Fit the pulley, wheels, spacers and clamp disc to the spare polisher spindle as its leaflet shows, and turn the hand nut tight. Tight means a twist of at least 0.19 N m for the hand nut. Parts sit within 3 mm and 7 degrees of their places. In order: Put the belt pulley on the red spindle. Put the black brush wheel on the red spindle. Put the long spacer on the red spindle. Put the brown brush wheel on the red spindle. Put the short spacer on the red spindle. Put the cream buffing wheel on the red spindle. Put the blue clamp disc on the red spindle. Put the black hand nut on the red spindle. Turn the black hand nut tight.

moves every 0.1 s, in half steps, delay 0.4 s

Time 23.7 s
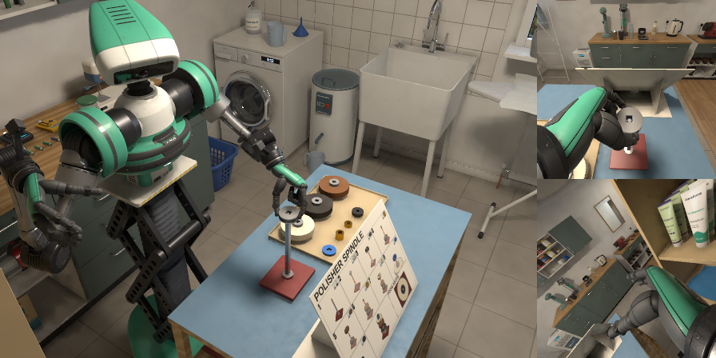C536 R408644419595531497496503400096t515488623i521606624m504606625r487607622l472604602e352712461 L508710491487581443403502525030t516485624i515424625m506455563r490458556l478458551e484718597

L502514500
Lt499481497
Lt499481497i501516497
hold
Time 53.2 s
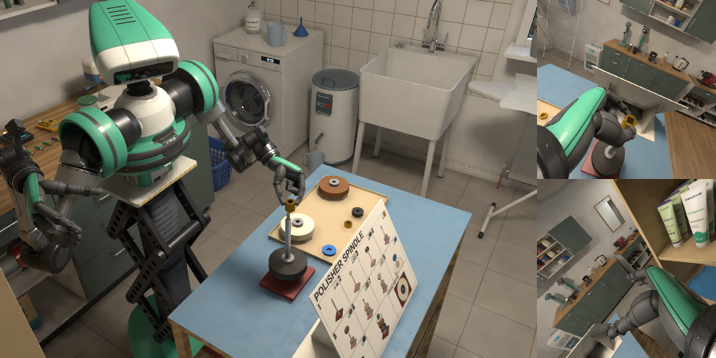C536 R408644419595531497496503400096t515488623i521606624m504606625r487607622l472604602e352712461 L509699492498556417400499502013t515474624i517437626m507455563r490457556l478459551e471728597

hold
L498502500
L498506502
L498508502502500502500
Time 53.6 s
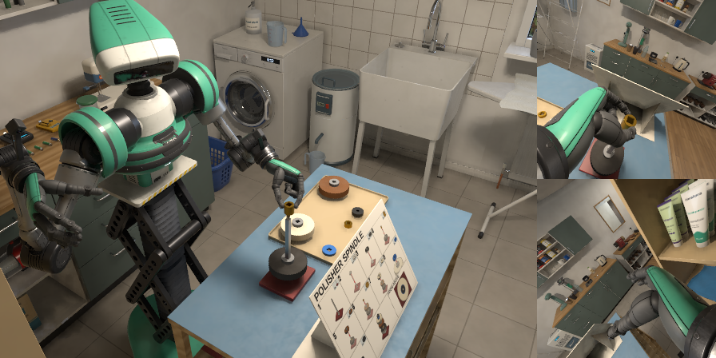C536 R408643419595531497496503400096t515488623i521606624m504606625r487607622l472604602e352712461 L509701492498556417400499502013t515474624i517437626m507455563r490457556l478459551e472728598

L500508502t503483496i501517494
L500508500500500500500
L500512500
L500512500
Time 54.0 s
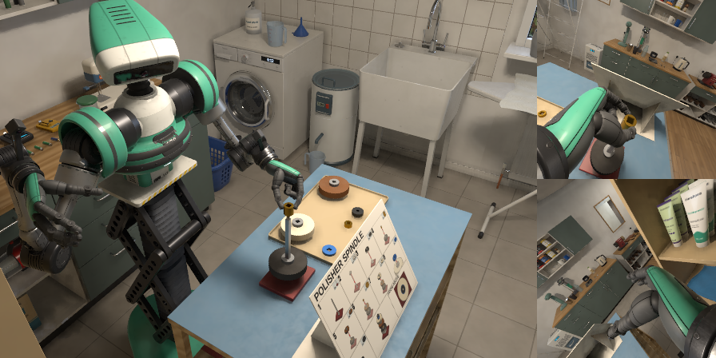C536 R408644419595531497496503400096t515488623i521606624m504606625r487607622l472604602e352712461 L508702492498556417400499502013t515474624i517437626m507455563r490457556l478459551e472728599

L500510500
L500510502
L500510502
L500510500
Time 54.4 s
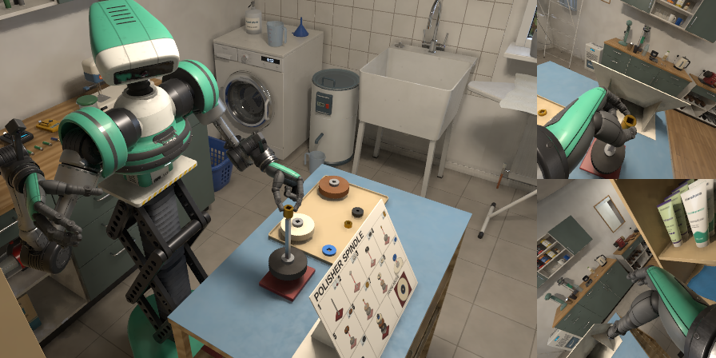C536 R408644419595531497496503400096t515488623i521606624m504606625r487607622l472604602e352712461 L508704492498556418400499502013t515474624i515437625m507455563r490457556l478459551e471729599

L500508500
L498510500
L498510502
L500508500
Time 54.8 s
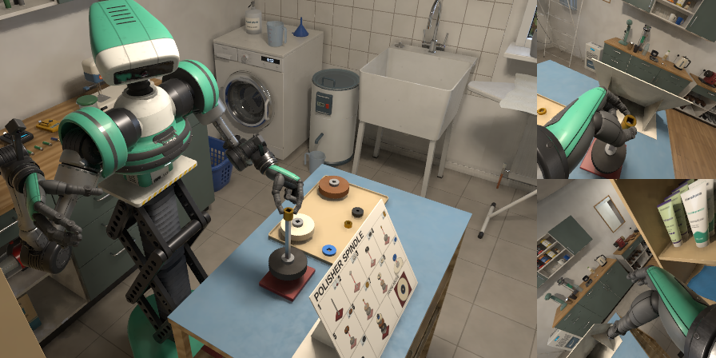C536 R408644419595531497496503400096t515488623i521606624m504606625r487607622l472604602e352712461 L508707492498556417400499502013t515474624i515437625m507455563r490457556l478459551e470729600

L500504500
hold
hold
L500518500
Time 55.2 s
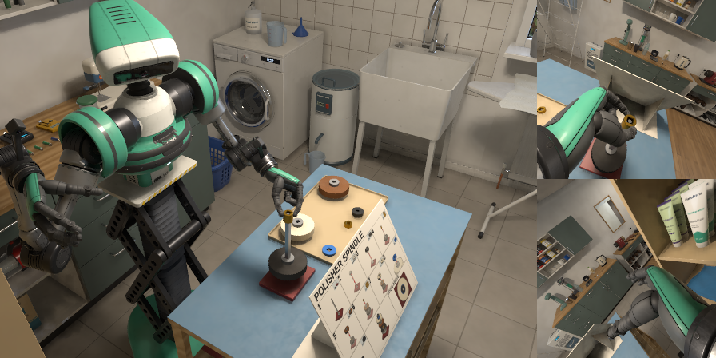C536 R408644419595531497496503400096t515488623i521606624m504606625r487607622l472604602e352712461 L508708492498556417400499502013t515474624i515437625m507455563r490457556l478459551e469730601

L500538502
L500562502
L500570502e479512530
L500578500e479510530
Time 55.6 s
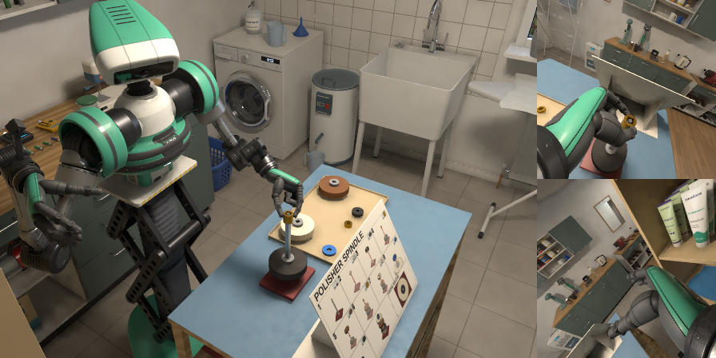C536 R408644419595531497496503400096t515488623i521606624m504606625r487607622l472604602e352712461 L508710492498556417400499502013t515474624i515437625m507455563r490457556l478459551e468730602

L500576500e480510526
L502574500e478510520
L502570500e478508516
L502558500e482506512
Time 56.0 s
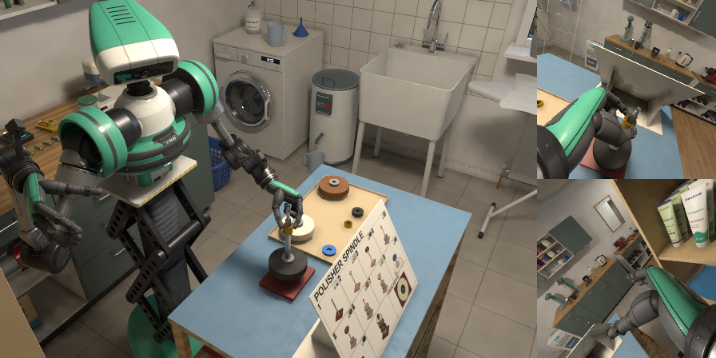C536 R408644419595531497496503400096t515488623i521606624m504606625r487607622l472604602e352712461 L508721492498556418400499502014t516474624i515437625m507455563r490457556l478459551e465732606

L500546500e486504508
L500536500e490504506
L502528500
L502520500
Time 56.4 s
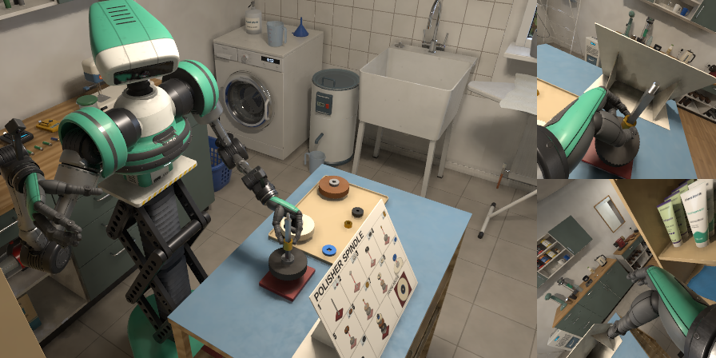C536 R408643419595531497496503400096t515488623i521606624m504606625r487607622l472604602e352712461 L508737492497556417400499502014t515475624i515438625m507455563r490457556l478459551e460734611

L502516500
hold
hold
hold
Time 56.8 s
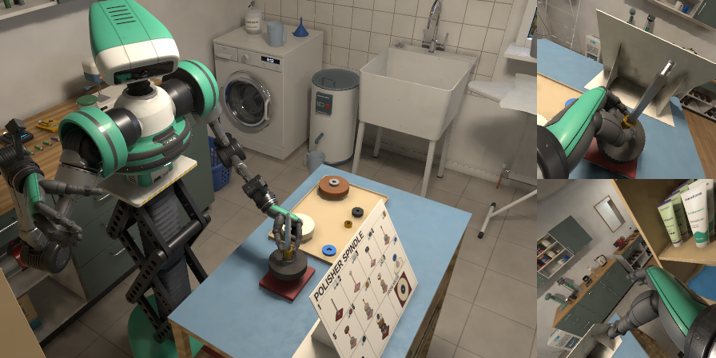C536 R408644419595531497496503400096t515488623i521606624m504606625r487607622l472604602e352712461 L508743492497556417400499502014t515475624i515438625m507455563r490457556l478459551e459735611

Lt500491498i501508498
L500502500t499500500i500500501
Lt500501500i500499500
Lt500501500i500499500
Lt500502500i500498499
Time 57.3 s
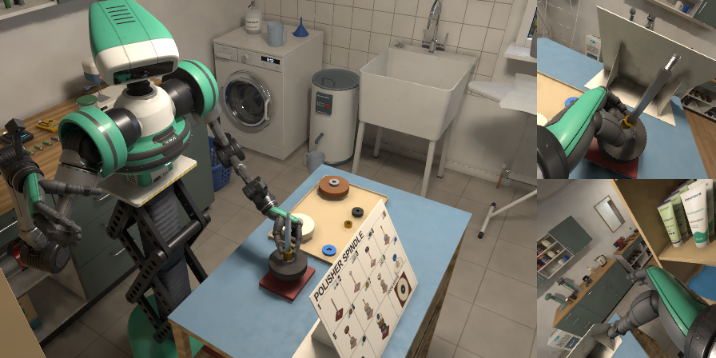C536 R408643419595531497496503400096t515488623i521606624m504606625r487607622l472604602e352712461 L508744492497556417400499502014t516475624i515438625m507455563r490457556l478459551e458735612

Lt500502500i500497500
Lt500508500i500489500m500501504r500500503l500500502
Lt500510500i500487500r500501504l500501503
Lt500506500m500500506r500502507l501502506
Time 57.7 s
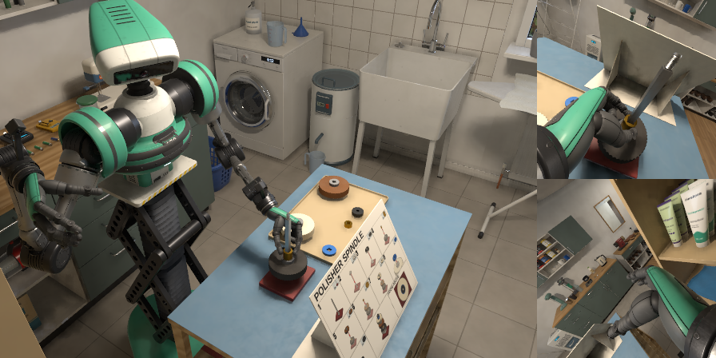C536 R408644419595531497496503400096t515488623i521606624m504606625r487607622l472604602e352712461 L508744492498557418400499502017t515477624i515436626m507455563r490457556l478459551e458735612

Li500495500m500500506
Lt500499500m499500506r499500503l500500503
Lr500500502l500500502
L500496512m500500502r500500502l500500502
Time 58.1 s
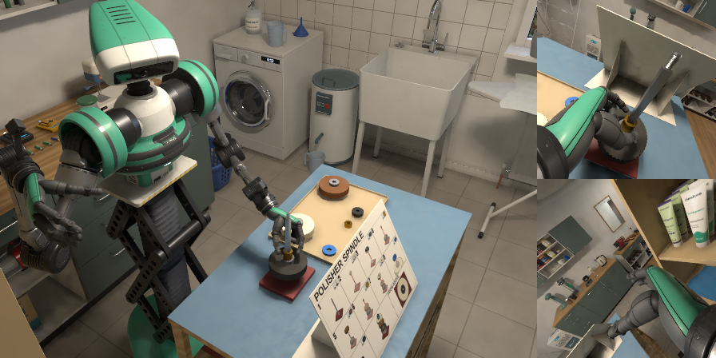C536 R408644419595531497496503400096t515488623i521606624m504606625r487607622l472604602e353712461 L508744492497556418400499502031t515485625i515424626m507456567r490458559l478459553e458735612

L501488530m500500501
L505484556500498500500m500500501r500500502
L509480580500496500500r500501501
L516486598502490500500e497484582
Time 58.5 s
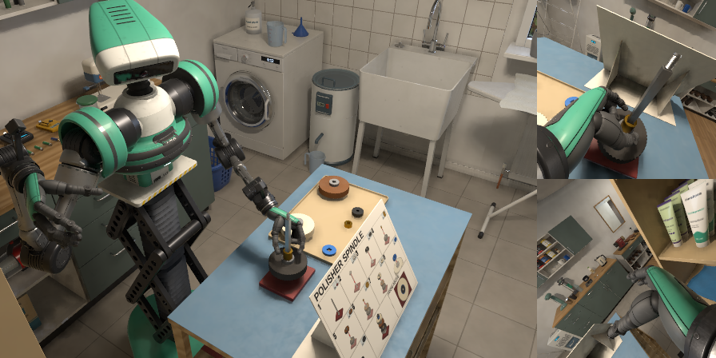C536 R408644419595531497496503400096t515488623i521606624m504606625r487607622l472604602e352712461 L508744492497556417400499502032t515485624i515421626m506456573r490459564l478460558e458735612

L528498603504484502500
L538510603504480502500
L542514603504478502500
L542516603506476502500e477478564
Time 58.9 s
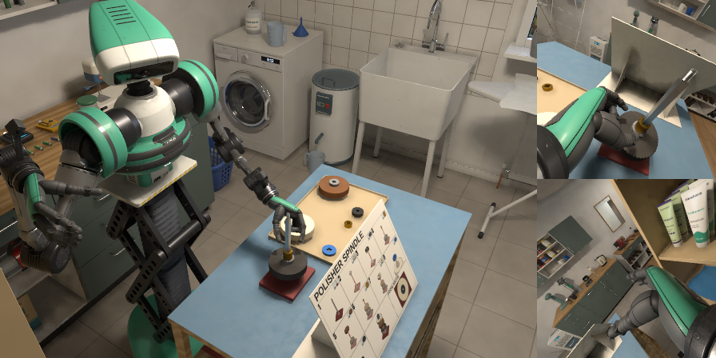C536 R408644419595531497496503400096t515488623i521606624m504606625r487607622l472604602e352712461 L510741507500557418400499499032t515485625i515421626m506456574r490460566l478460559e457733625

L542516605506476502500e479476560
L544516605506476500500e477474556
L544516603504476500500e475476550
L544516603504476502500
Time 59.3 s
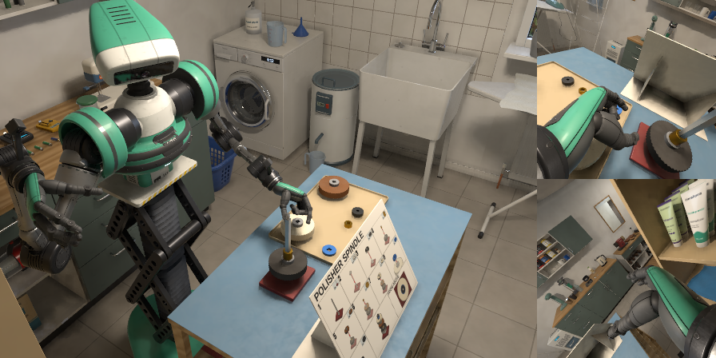C536 R408644419595531497496503400096t515488623i521606624m504606625r487607622l472604602e352712461 L518743528511560420401497484032t515485625i515421626m506456574r490460566l478460559e453729638

L544516603506476502500
L544516603506476502500e475478534
L544516603506476502500e477478530
L544516603506476502500e480480528
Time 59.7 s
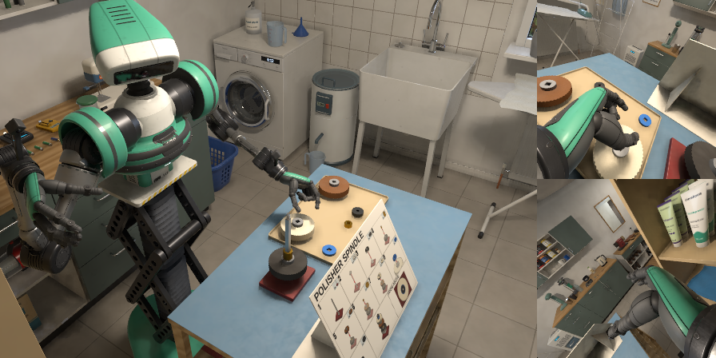C536 R408643419595531497496503400096t515488623i521606624m504606625r487607622l472604602e352712461 L528747549523562425405497469032t515485625i515421626m506456574r490460566l478460559e449724649

L542516603506476500500e482484522
L542516601506474500500e484486518
L544514601506476500500e486488514
L542514597504476502500e490490510
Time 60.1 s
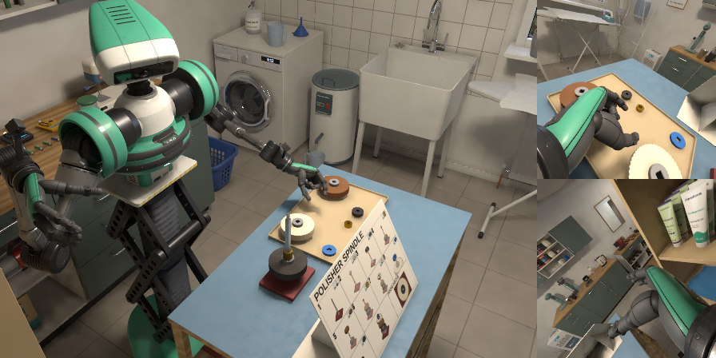C536 R408643419595531497496503400096t515488623i521606624m504606625r487607622l472604602e353712461 L537750570533566432411498454032t515485625i515421626m506456574r490460566l478460559e444719656

L538514591504478502500e492494508
L533510575504482502500e496496506
L527508560504486500500e500498504
L517506538502490500500
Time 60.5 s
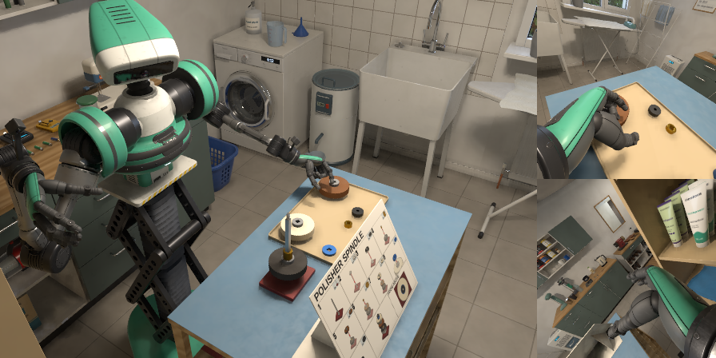C536 R408644419595531497496503400096t515488623i521606624m504606625r487607622l472604602e353712461 L546753590543568441420499440032t515485625i515421626m506456574r490460566l478460559e441717659

L508504518
hold
L500498500
hold
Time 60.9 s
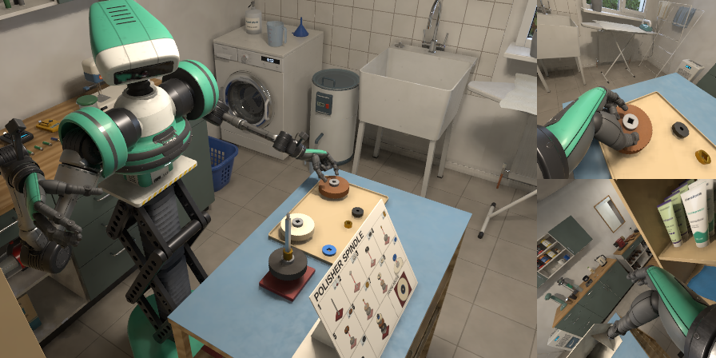C536 R408644419595531497496503400096t515488623i521606624m504606625r487607622l472604602e352712461 L552755603549569447427500432032t515485625i515421626m506456574r490460566l478460559e441716660

hold
L502504498
L504506496
L506508494
L506508494
L506508494
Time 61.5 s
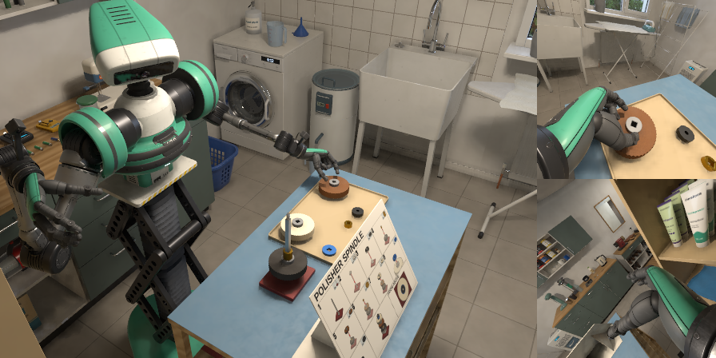C536 R408643419595531497496503400096t515488623i521606624m504606625r487607622l472604602e352712461 L552755603549570447427500432032t515485625i515421626m506456574r490460566l478460559e441716660

L506508494
L506510494502500498500
L504510496
L504510496
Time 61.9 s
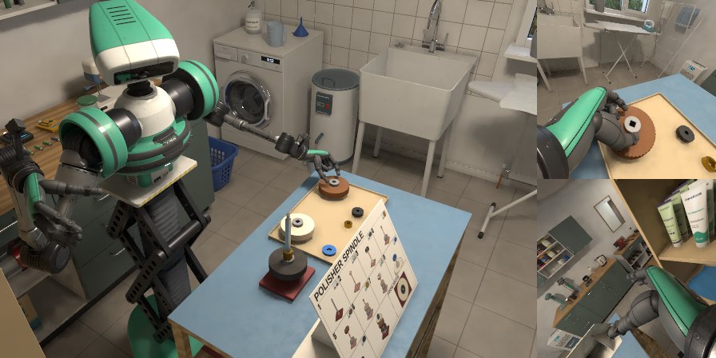C536 R408644419595531497496503400096t515488623i521606624m504606625r487607622l472604602e352712461 L553757602549570447427500432032t515485625i515421626m506456574r490460566l478460559e442717659

L502510498
L502512498
L500512500
L500510500
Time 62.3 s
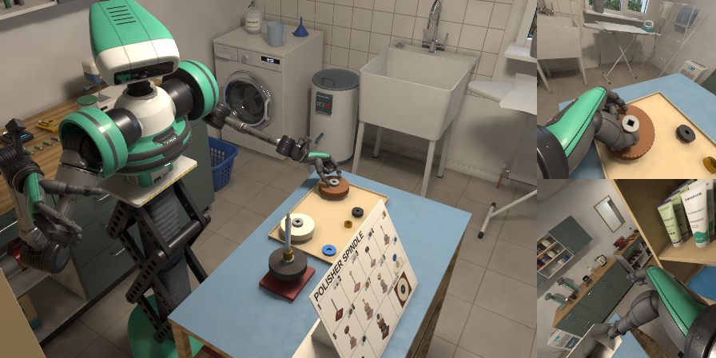C536 R408644419595531497496503400096t515488623i521606624m504606625r487607622l472604602e352712461 L554759601549570448427501432032t515485625i515421626m506456574r490460566l478460559e443719657

L500498500
Lt498500500
Lt497500500
Lt499500500
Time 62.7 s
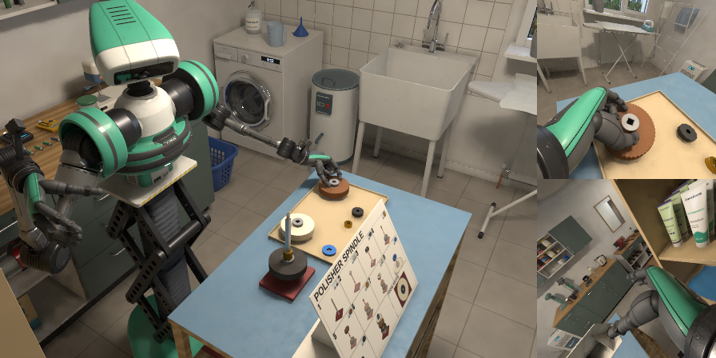C536 R408643419595531497496503400096t515488623i521606624m504606625r487607622l472604602e352712461 L555761601550569448427501432032t517485625i515421626m506456574r490460566l478460559e442720656

hold
hold
Lt500496500i500505500
Lt500495500
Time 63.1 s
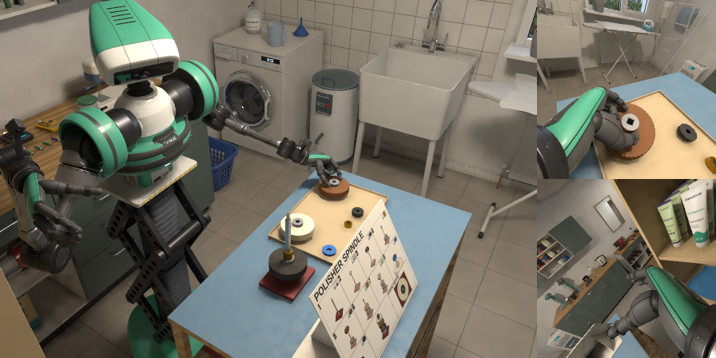C536 R408644419595531497496503400096t515488623i521606624m504606625r487607622l472604602e352712461 L555761601549570448427501432032t515485625i515421626m506456574r490460566l478460559e443719656

Li500505500
Lt500495500i500506500
Lt500501500i500506500
Li500506500
Lt500499500i500502500
Lt500492499i500506499m500500499r500500499
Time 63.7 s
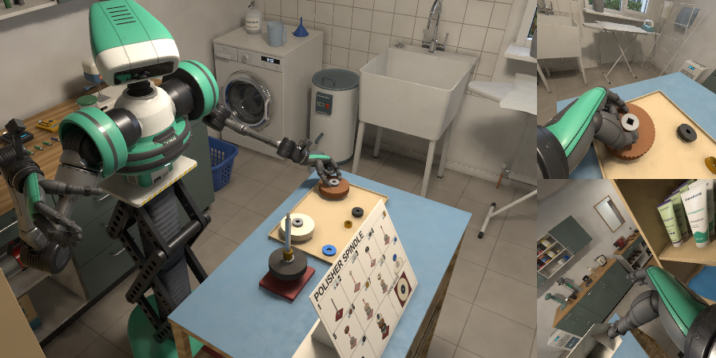C536 R408643419595531497496503400096t515488623i521606624m504606625r487607622l472604602e352712461 L555761601549570448427501432026t516482625i515426626m506456574r490460566l478460559e443719656

Lt500488498i501509497m500500497r500500497l500500498
Lt500491499i501508498l501500497
L500494500t500491499i501509498m500500497r500500497
L500476500t500490498m500500497r500500497l501499498
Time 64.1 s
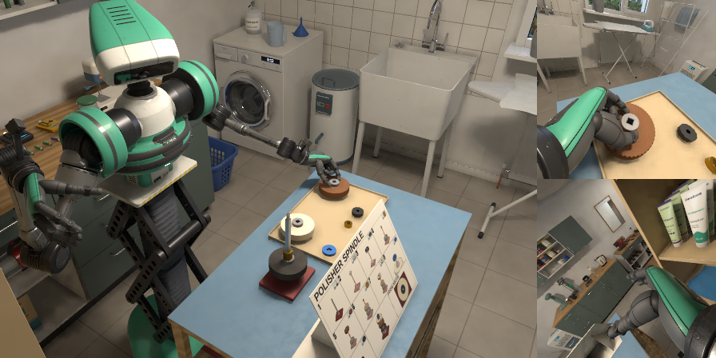C536 R408643419595531497496503400096t515488623i521606624m504606625r487607622l472604602e352712461 L555761601549570448427501432023t516481625i515431626m506456574r490460566l478460559e443720656

L498454496i501510498m500500497r500500497l500500498
L494430488500502500500m500500497r500500497l500500498e514478520
L489420470500506500500t501489498i501511497m500500497r500500497l500500498e520474520
L479422440500514500500t502487498i501513497m500500497l500499498e528480512
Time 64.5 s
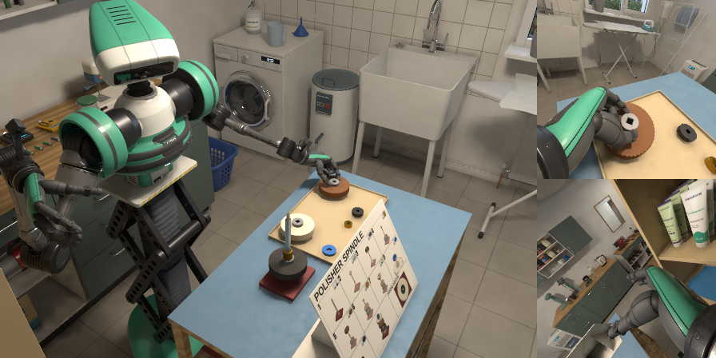C536 R408644419595531497496503400096t515488623i521606624m504606625r487607622l472604602e352712461 L555759601549570448427501432021t515479625i515431625m506456570r490460562l479460556e443719657

L473432416500520500500t502486497i502515496m500500497r500499498l500499498e534488503
L470440403500522500500t502484497i502516496m500500497l500499498e540494495
L470440403500520500500t502482496i503518495m500499498e546494489
L468440403500520500500r499499499l500499499e550496483
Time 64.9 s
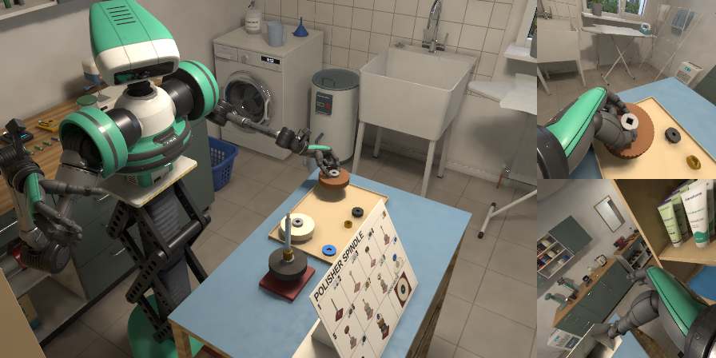C536 R408643419595531497496503400096t515488623i521606624m504606625r487607622l472604602e352712461 L552745595547569446424501435021t515479624i515432625m506456566r491460559l479460553e446715660

L468440405500522500500m500499499e554496479
L468442405500522502500r499499499e559500471
L470440405500522502500e561502463
L470440403500522500500e561506453
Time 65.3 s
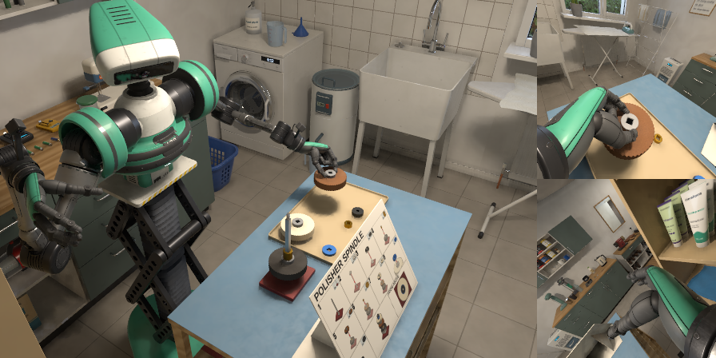C536 R408643419595531497496503400096t515488623i521606624m504606625r487607622l472604602e352712461 L546733576540570440416501446021t515479624i515432625m506455563r490459557l478459551e455714658

L470440403498522500500r500498499e559508445
L468442403498522500500e557510435
L470440405500520500500e555510425
L470440405500520500500e553508417
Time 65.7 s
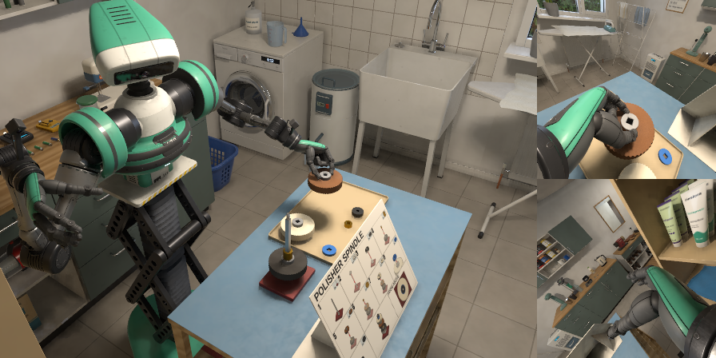C536 R408643419595531497496503400096t515488623i521606624m504606625r487607622l472604602e352712461 L539721556530570435409501459021t515479624i516432625m506455563r490458556l478458551e467715650

L470440403500522500500e550502411
L468442403500522500500e546498409
L470442405498520500500e542492409
L472446413498518500500
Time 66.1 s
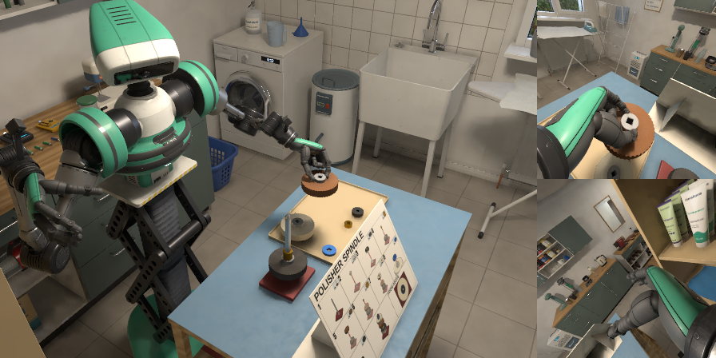C536 R408643419595531497496503400096t515488623i521606624m504606625r487607622l472604602e352712460 L533710537521570431404501472021t515479624i516432625m506455563r490457556l478458551e478717635

L475452426498518500500
L481462442500514500500
L487472458500510500500
hold
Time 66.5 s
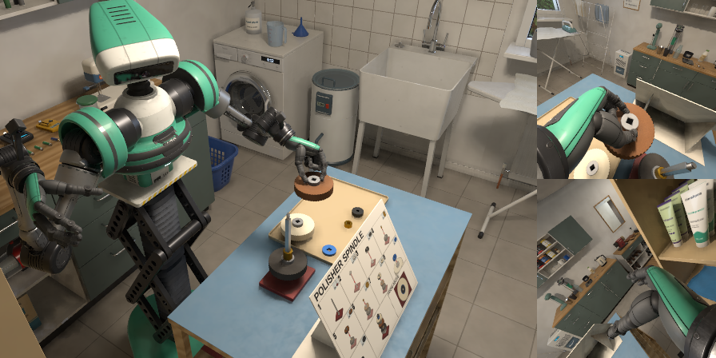C536 R408644419595531497496503400096t515488623i521606624m504606625r487607622l472604602e352712461 L526699518511570429401501485021t515479624i516432625m506455563r490457556l478458551e486715617

L498494494
Lt503481496i502517495
hold
L498498500
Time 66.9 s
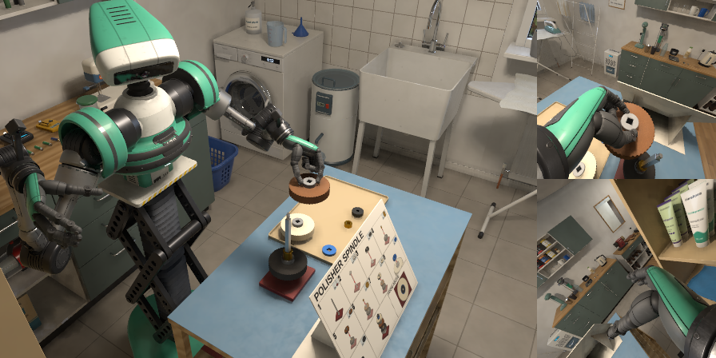C536 R408644419595531497496503400096t515488623i521606624m504606625r487607622l472604602e352712461 L523693508506570429400501493021t515479624i516432625m506455563r490457556l478458551e489713608

L486498486
L469500465498500500500
L455500449
L453500445498500502500
